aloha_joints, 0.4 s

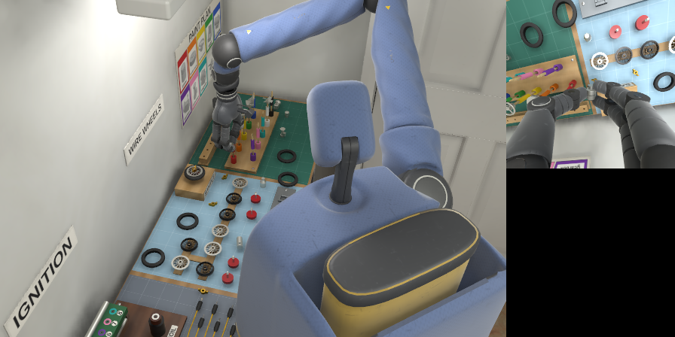R joints 125 24 -118 113 -69 21 54, 694 -75 142, 3 -5 -100, -51 86 -6, 7, tips 0 -16 176, 15 13 178, -15 14 178. Torso joints 560. Base. Camera -551 519 1249, 66 -36 -66, -47 -88 1
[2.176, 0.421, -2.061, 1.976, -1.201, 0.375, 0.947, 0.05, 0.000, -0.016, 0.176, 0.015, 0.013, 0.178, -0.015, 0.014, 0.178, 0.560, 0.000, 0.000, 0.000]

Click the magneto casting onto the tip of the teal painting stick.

[2.201, 0.505, -2.133, 1.863, -1.233, 0.417, 0.810, 0.00, 0.000, 0.002, 0.168, 0.015, -0.003, 0.171, -0.015, -0.003, 0.170, 0.559, 0.000, 0.000, 0.000]
